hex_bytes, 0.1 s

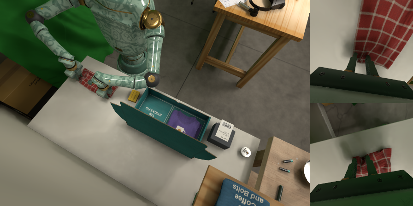R -504 1070 648, -1 100 0, 47 0 88, 26. L -288 1071 512, 0 100 0, 46 0 89, 25. Base. Camera 1864, 2 92 39, 100 -2 0

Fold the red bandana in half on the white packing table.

800800800800800800C33800800800800800800C35800800800
